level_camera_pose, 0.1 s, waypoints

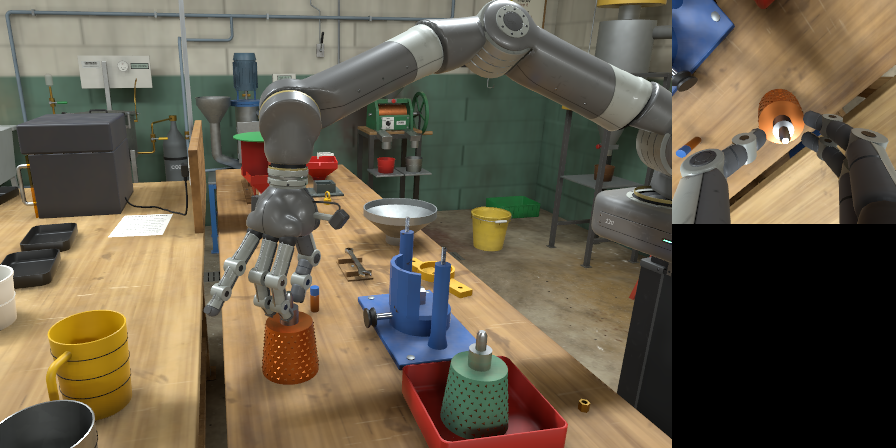R -80 359 753, -5 100 -8, -53 -10 -85, 47, tips 0 -36 176, 30 34 178, 0 34 178, -30 125 157. Camera 486, 0 30 95, 100 0 0
R480590438495600492447490415047t500500500i500500500m500500500r500500500

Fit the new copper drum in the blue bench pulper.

R480593438495600492448490415047
